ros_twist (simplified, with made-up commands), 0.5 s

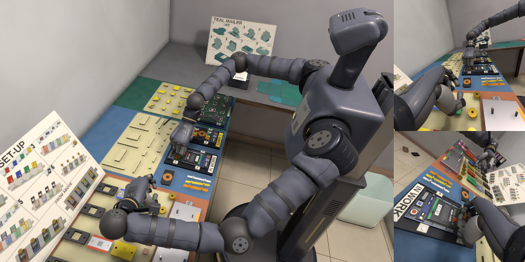R 502 54 7, 2 7 -100, 15 99 7, 0, tips 18 40 106, 20 50 107, 6 44 69, -10 41 61, -21 40 55. L 519 308 70, -34 -53 -78, -43 82 -38, 4, tips 18 -34 107, 18 -61 108, 6 -43 73, -10 -40 66, -21 -39 59. Base. Camera 330 800 790, 13 -75 -65, -96 -25 10

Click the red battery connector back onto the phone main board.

right_twist: {linear: {x: -0.001, y: -0.001, z: -0.009}, angular: {x: 0.00, y: 0.00, z: 0.00}}
right_gripper: {position: 0.000}
right_thumb: {thumb_x: 0.000, thumb_y: 0.003, thumb_z: -0.002}
right_index: {index_x: 0.000, index_y: -0.002, index_z: -0.002}
right_middle: {middle_x: 0.000, middle_y: 0.001, middle_z: -0.008}
right_ring: {ring_x: 0.000, ring_y: 0.002, ring_z: -0.006}
right_little: {little_x: -0.001, little_y: 0.003, little_z: -0.005}
left_twist: {linear: {x: 0.000, y: 0.000, z: 0.000}, angular: {x: 0.00, y: 0.00, z: 0.00}}
left_gripper: {position: 0.004}
left_thumb: {thumb_x: 0.000, thumb_y: 0.000, thumb_z: 0.000}
left_index: {index_x: 0.000, index_y: 0.000, index_z: 0.000}
left_middle: {middle_x: 0.000, middle_y: 0.000, middle_z: 0.000}
left_ring: {ring_x: 0.000, ring_y: 0.000, ring_z: 0.000}
left_little: {little_x: 0.000, little_y: 0.000, little_z: 0.000}
cmd_vel: {linear: {x: 0.000, y: 0.000}, angular: {z: 0.000}}
